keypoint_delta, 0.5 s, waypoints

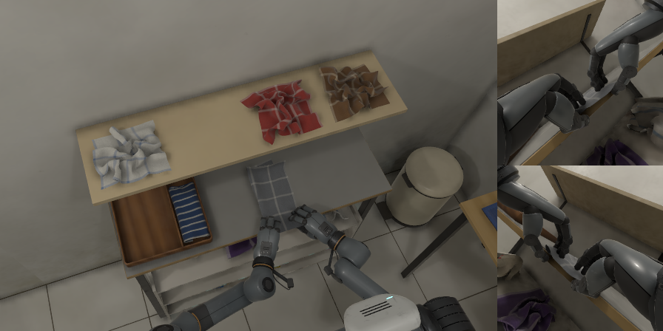R 194 1496 612, -53 70 47, -52 -71 48, 20, tips 17 29 123, 25 66 125, 6 66 124, -14 64 121. L 117 1497 588, 10 71 70, -10 71 -70, 22, tips 17 -28 123, 25 -65 124, 6 -67 124, -14 -65 121. Base. Camera 1501, 2 88 48, 100 -3 0

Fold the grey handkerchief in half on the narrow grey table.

R500490501503501499507510495t500503501i500498499m500499499r500495500 L499491501502489509498520480t501480495i499512497m500507498r500506500 B500500500
